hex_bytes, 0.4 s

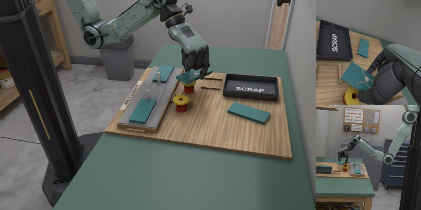R 93 450 832, 0 100 0, 59 0 -81, 32, tips 20 21 149, 19 90 150, 8 54 75, -13 51 67. Camera 555, -4 57 82, 100 7 0

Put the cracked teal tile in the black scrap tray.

B5DA4E87D7EF805B64DB2800800800800800800800800800800800800
